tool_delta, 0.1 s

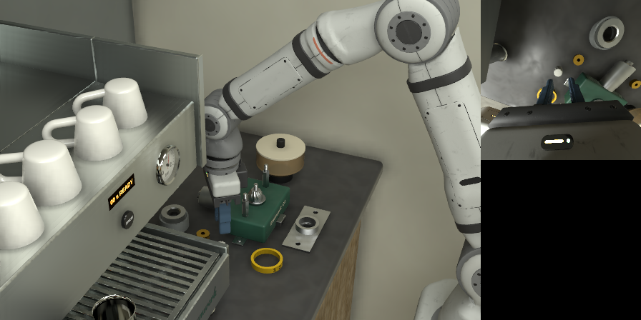R -37 789 1022, 1 100 0, -21 0 98, 30. Base. Camera 864, 0 54 84, 100 0 0

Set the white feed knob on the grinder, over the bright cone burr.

R506494517500501491500 B500500500
